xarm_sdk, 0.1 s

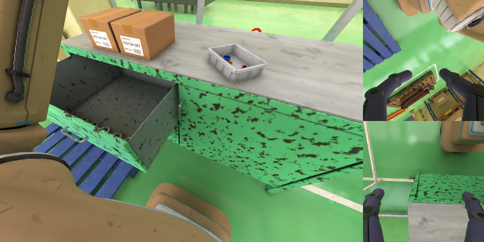R 355 -465 265, 0 0 -100, 0 100 0, 126, tips 0 -74 146, 0 74 147. L 39 436 228, -57 -28 -77, -21 -86 47, 45, tips 0 34 146, 0 -27 145. Camera 131 32 281, 55 26 -79, 43 -90 0
right.set_servo_cartesian([355.0, -464.8, 265.3, -180.0, -0.1, -180.0])
right.set_gripper_position(850)
right.move_thumb(0.0, -74.4, 146.1)
right.move_index(0.0, 73.6, 146.7)
left.set_servo_cartesian([39.3, 436.2, 227.5, 148.7, 25.3, -28.6])
left.set_gripper_position(300)
left.move_thumb(0.0, 34.5, 145.6)
left.move_index(0.0, -26.7, 145.1)

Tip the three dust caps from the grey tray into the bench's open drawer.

right.set_servo_cartesian([355.1, -464.7, 265.3, -180.0, 0.0, -180.0])
left.set_servo_cartesian([14.1, 398.5, 259.7, 138.7, 25.3, -33.9])
left.set_gripper_position(380)
left.move_thumb(0.0, 36.9, 146.5)
left.move_index(0.0, -36.5, 146.8)
